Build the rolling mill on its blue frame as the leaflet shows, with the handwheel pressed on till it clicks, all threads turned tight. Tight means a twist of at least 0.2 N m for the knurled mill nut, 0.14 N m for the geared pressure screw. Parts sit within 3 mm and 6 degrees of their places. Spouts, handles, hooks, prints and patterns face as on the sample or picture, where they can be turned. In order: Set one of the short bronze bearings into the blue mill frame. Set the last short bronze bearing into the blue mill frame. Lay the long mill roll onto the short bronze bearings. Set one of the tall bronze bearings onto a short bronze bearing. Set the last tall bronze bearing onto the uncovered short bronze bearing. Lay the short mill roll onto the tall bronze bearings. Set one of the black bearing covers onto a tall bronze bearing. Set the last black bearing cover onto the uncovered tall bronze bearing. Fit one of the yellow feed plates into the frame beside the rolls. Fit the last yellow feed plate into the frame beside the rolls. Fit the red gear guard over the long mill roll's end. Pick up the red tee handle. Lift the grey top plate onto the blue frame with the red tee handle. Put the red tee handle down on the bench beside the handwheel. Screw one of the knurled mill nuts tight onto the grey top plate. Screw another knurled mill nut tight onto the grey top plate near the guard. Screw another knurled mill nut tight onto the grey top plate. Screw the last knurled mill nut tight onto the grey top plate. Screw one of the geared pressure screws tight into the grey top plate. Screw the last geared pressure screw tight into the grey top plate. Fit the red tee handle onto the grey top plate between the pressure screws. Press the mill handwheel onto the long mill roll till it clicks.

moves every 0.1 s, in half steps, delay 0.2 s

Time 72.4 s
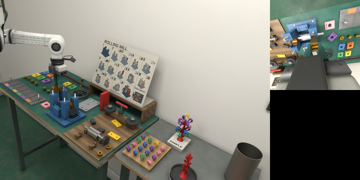C527 R410642517500600500421500561023e328576506

hold
hold
R500510500
R500522500
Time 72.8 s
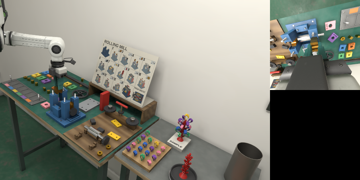C527 R410644517500600500421500561023e329577506

R500528500
R501526498
R505516496
R509502494498498499500
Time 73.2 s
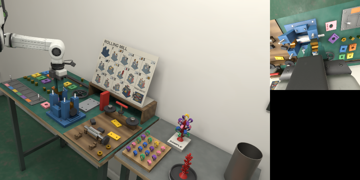C527 R410649517500600500421500561023e329580505

R510498492498494499500
R511498493498488499510
R513500494498484499504
R514500492498480496508
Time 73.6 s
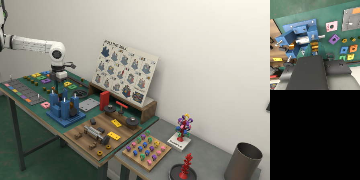C527 R410650517499600500420499560023e330581505

R516500493498478496500
R513500494498478499507
R514500492498480499500
R510498495499482497503
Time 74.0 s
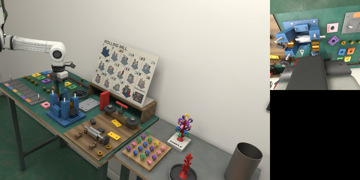C527 R411650517499600500414499552029e330582505

R513498494498482496500
R510498495498482496500
R512498496498484496500
R513498494498486496506
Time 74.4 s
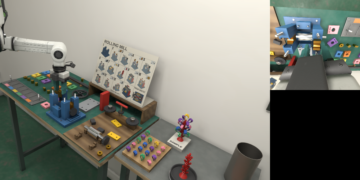C527 R412650517499600501408498540041e331583505

R513500494498490496500
hold
hold
hold
